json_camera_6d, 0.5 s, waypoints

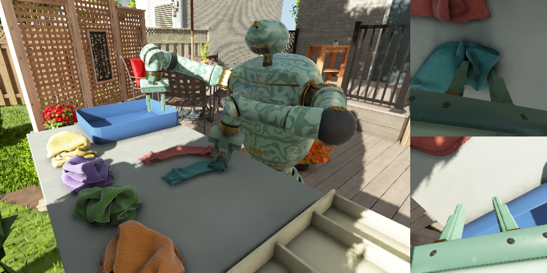R -205 -118 996, -1 92 39, -95 12 -30, 46. L 54 90 835, -19 88 43, 93 29 -20, 33. Base. Camera 1232, 1 -92 -39
{"right": {"position": [-0.205, -0.118, 0.996], "rotation": [0.327, 0.375, -0.868, -0.945, 0.120, -0.304], "gripper": 0.046}, "left": {"position": [0.054, 0.090, 0.835], "rotation": [0.303, -0.369, 0.878, 0.935, 0.294, -0.199], "gripper": 0.033}, "base": [0.000, 0.000, 0.000]}

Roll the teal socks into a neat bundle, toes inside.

{"right": {"position": [-0.205, -0.118, 0.996], "rotation": [0.327, 0.374, -0.868, -0.945, 0.120, -0.304], "gripper": 0.046}, "left": {"position": [0.048, 0.089, 0.836], "rotation": [0.303, -0.369, 0.878, 0.946, 0.227, -0.231], "gripper": 0.020}, "base": [0.000, 0.000, 0.000]}
